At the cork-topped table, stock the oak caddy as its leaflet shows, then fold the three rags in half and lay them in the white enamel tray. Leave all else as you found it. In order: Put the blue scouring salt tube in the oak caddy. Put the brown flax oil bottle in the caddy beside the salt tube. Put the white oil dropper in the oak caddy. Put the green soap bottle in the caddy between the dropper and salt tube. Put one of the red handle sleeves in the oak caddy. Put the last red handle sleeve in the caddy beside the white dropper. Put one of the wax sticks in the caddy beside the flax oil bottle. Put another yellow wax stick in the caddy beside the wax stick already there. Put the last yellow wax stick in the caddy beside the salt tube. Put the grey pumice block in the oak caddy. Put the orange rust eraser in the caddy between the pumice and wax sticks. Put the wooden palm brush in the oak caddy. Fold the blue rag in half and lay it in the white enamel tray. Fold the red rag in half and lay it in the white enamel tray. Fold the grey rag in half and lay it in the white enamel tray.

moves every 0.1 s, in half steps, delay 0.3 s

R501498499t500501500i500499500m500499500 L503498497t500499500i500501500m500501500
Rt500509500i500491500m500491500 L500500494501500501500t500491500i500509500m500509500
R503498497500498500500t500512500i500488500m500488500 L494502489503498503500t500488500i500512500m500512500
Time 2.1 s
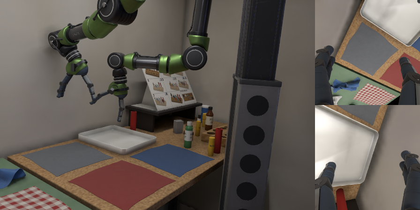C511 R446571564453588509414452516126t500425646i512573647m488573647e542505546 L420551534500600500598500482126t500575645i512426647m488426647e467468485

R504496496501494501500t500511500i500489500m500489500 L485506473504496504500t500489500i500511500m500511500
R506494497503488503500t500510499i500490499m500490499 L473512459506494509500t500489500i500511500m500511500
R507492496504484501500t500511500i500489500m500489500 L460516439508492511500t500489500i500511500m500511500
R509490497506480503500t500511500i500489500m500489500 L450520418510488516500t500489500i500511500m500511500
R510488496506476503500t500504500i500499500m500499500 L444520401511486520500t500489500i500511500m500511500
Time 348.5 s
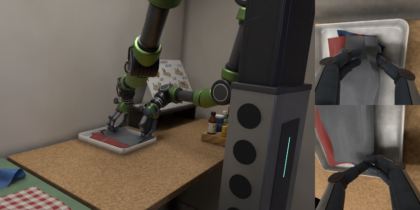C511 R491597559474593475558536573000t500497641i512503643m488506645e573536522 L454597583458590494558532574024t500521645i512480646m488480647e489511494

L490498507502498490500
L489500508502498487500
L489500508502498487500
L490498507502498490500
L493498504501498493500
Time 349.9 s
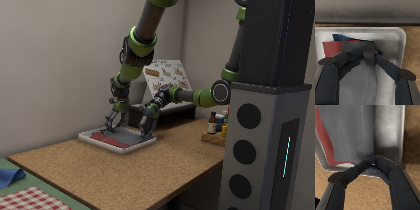C511 R491597559474593475558536573000t500497641i512503643m488506645e573536522 L451597586467594494560526576023t500520645i512480646m488480646e483502502

L500496494t500492497i500506498m500506498
Lt500499500i500500501m500501500
Lt500496499i500503499m500503499
Lt500503502i500498501m500498501
Lt500504502i500499501
Lt500501501i500500501m500499501
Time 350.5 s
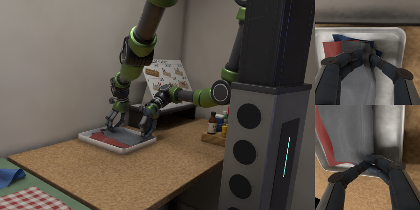C511 R491597559474593475558536573000t500497641i512503643m488506645e573536522 L451597586467594494560526576014t500515644i512483646m488484645e484502501

Lt500493498i500505499m500504499
Lt500498499i500501499m500500501
Lt500495498i500505498m500504499
Lt500493497i500507498m500506498
Lt500494498i500505499m500505498
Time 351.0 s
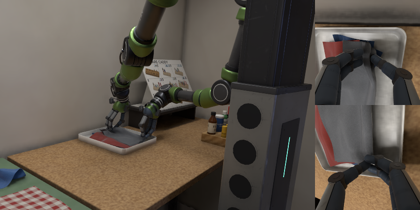C511 R491597559474593475558536573000t500497641i512503643m488506645e573536522 L451597586467594494560526576011t500513644i512485646m488485646e484502501

Lt500497500
Lt500501501i500499501m500501500
Lt500502501m500500501
Lt500502501i500498501m500499501
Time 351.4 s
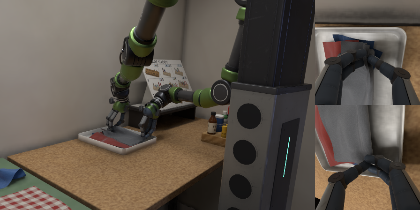C511 R491597559474593475558536573000t500497641i512503643m488506645e573536522 L451597586467594494560526576003t500509643i512490644m488488645e484502501

Lt500502501i500498501
Lt500502501
Lt500502501m500499501
hold
Li500499501
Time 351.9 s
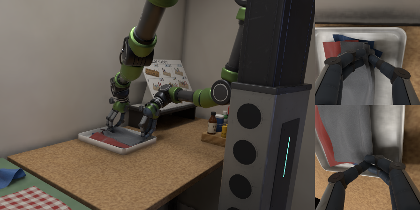C511 R491597559474593475558536573000t500497641i512503643m488506645e573536522 L451597586467594494560526576009t500513645i512487647m488486647e484502501

hold
Lt500497499i500502499m500503499
L500500497t500494498i500505498m500505498
Lt500488495i500510496m500510496
L500500497t500484492i500513494m500513494
Lt500487494i500510496m500511495
L500498494t500488495m500511496
Lt500489495i500508497m500510496
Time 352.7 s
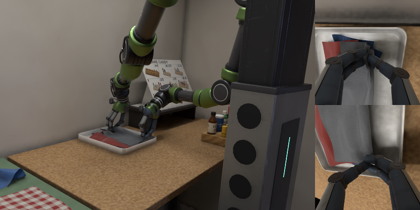C511 R491597559474593475558536573000t500497641i512503643m488506645e573536522 L451598586467594494560526576000t500507643i512492644m488489645e483500502

Lt500488494i500509497m500511496
Lt500486492i500511495m500514494
Lt500485492i500512495
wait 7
L501496493
hold
hold
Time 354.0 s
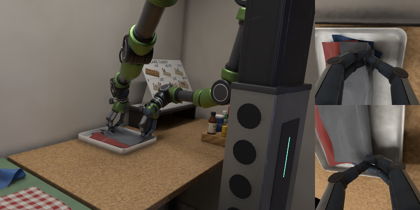C511 R491597559474593475558536573000t500497641i512503643m488506645e573536522 L451598586467594494560526576000t500507643i512493644m488489645e483500503

hold
hold
R499496496 L501494496
R497494494 L500492494501500499500
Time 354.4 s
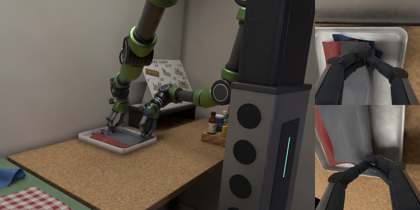C511 R491597559474593475558536573000t500497641i512503643m488506645e573536522 L451598585467594494560526576000t500507643i512493644m488489645e483502501

R494488491503500497500 L497486491504500499500
R494482489504500496500 L496480487
R490476484507500496500 L494470483506500497500
R486470480509500494500 L493464479507500496500
R483466477510500493500 L492460474510500496500
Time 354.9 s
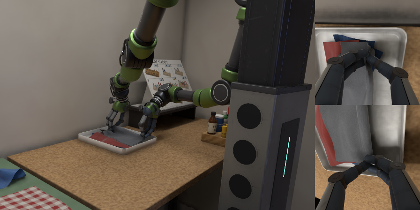C511 R491595558475594476559534573000t500497641i512503643m488506645e573536521 L451596585467594496560525576000t500507643i512493644m488489645e484506498

R485466476509500492500 L490460476509500497500
R485466476507500493500 L487460476509500497500
R485466476506500494500 L489460477507502499500
R485466476506498494500 L487462476
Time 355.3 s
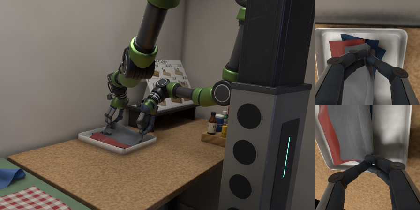C511 R488590555478596481560529575000t500497641i512503643m488506645e574536519 L449590582469595500560520577000t500507643i512493644m488490645e485515489

R483468474506498494500 L487462476506500500500
R483468474506500494500 L486462477506500500500
R483468474506500494500 L487464476507500499500
R483468474506500494500 L485462476
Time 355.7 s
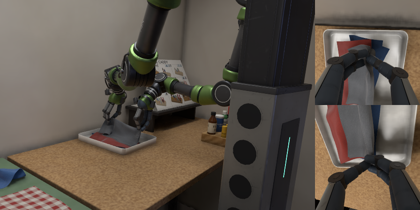C511 R486585552482597484560524576000t500497641i512503643m488506645e573536518 L447584578470595504561517577000t500507643i512493644m488490645e486519483

R483466474506500494500 L486464474504500499500
R483466474506500494500 L486462477506500500500
R482468476506500494500 L487464476506500500500
R483468474506500494500 L487462476506500500500
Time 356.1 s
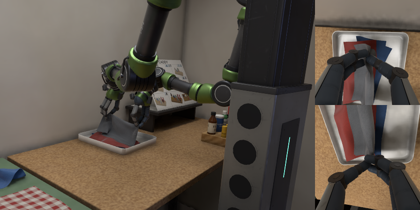C511 R483580548485598488561519577000t500497641i512503643m488506645e572536518 L445578575470595507561514578000t500507643i512493644m488490645e486522478

R483470477506500494500 L486462474504500499500
R485470476504500496500 L487462476504500499500
R485472479504500496500 L486462477504500499500
R486474477504500496500 L487462479506500500500
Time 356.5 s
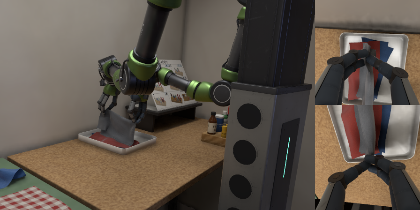C511 R480575544488599491562515577000t500497641i512503643m488506645e571536518 L443573571470595510561511578000t500507643i512493644m488490645e486525474

R485474479504500496500 L487462479
R486474477504500496500 L489462477504500499500
R486474477503500494500 L489460477504500499500
R486474477503498494500 L486462477
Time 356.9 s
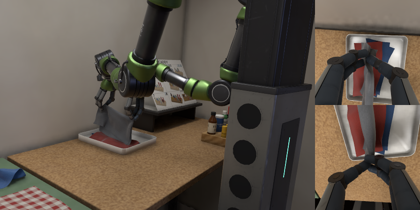C511 R477571540491599494562511578000t500497641i512503643m488506645e568536518 L440566567471595513561508578000t500507643i512493644m488490645e486526471

R485474479503498494500 L487462479503500500500
R486476480504500496500 L490466482503500500500
R489480483 L492472483503500500500
R493486487 L494480486503500500500
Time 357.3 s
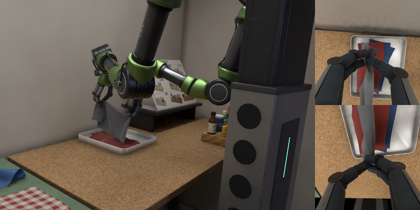C511 R475567537494600495562508578000t500497641i512503643m488506645e565535518 L438560565471595515561506579000t500507643i512493644m488489645e485527469

R497490491501500499500 L496486490
hold
R500496497
hold
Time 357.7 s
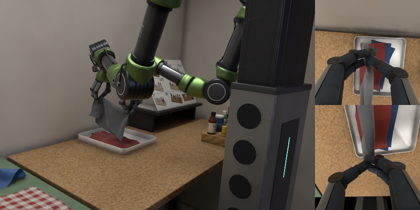C511 R474564535495600497562506578000t500497641i512503643m488506645e564535518 L437557562471594516562505579000t500507643i512493644m488489645e485527468

hold
hold
hold
hold
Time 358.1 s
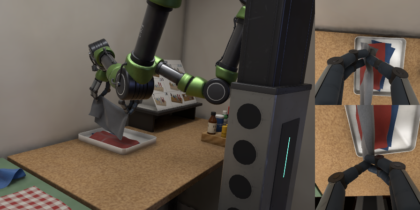C511 R473564535495600497562505578000t500497641i512503643m488506645e563535518 L437557562471594516562505579000t500507643i512493644m488489645e484527468

L504498501
hold
hold
hold
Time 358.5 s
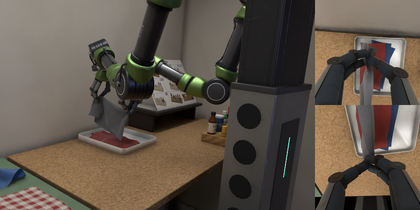C511 R473564535495600497562505578000t500497641i512503643m488506645e563535518 L437557562471594516562505579000t500507643i512493644m488489645e485527468

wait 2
R506498497 L503500497
R509496494 L507500496499500499500
R516492493 L516500493499500496500
R523488489501500499500 L524500490497500494500
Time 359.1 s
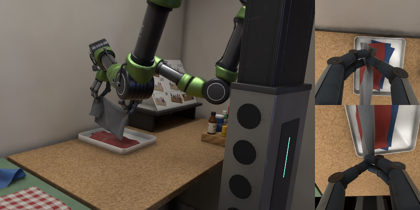C511 R473564535495600497562505578000t500497641i512503643m488506645e563535518 L437556563471594516562505579000t500507643i512493644m488489645e485527468

R533484485 L534500486496500493500
R543482481 L541502485496500490500
R550484479501500499500 L547502482496500490500
R553488479 L551504481496500490500
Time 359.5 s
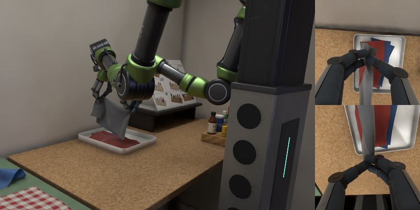C511 R477563534496600497562505578000t500497641i512503643m488506645e566535517 L440557561474595515562505579000t500507643i512493644m488490645e485528467

R553492479503498497500 L555502482496500493500
R552496482 L554502484
R552498482 L555502485497500497500
R554500484 L555504485
